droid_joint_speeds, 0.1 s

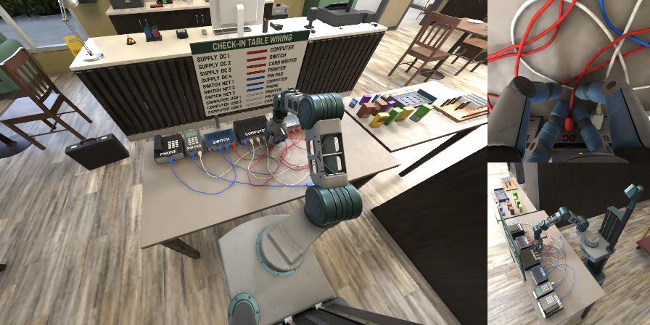R joints 72 -64 45 79 -1 51 -53, 592 -217 31, 6 0 -100, 70 72 4, 23, tips 0 -25 158, 25 0 157, 0 17 159, -10 0 158. Torso joints 577. Base. Head -17 54. Camera 10 141 719, 56 -17 -81, -30 -95 0

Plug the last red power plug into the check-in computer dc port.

[0.00, 0.00, 0.00, 0.00, 0.00, 0.00, 0.00, 0.86, 0.000, 0.000, 0.000, 0.000, 0.000, 0.000, 0.000, 0.000, 0.000, -0.030, 0.000, 0.006, 0.000, 0.000, 0.000, 0.00, 0.00, 0.00]
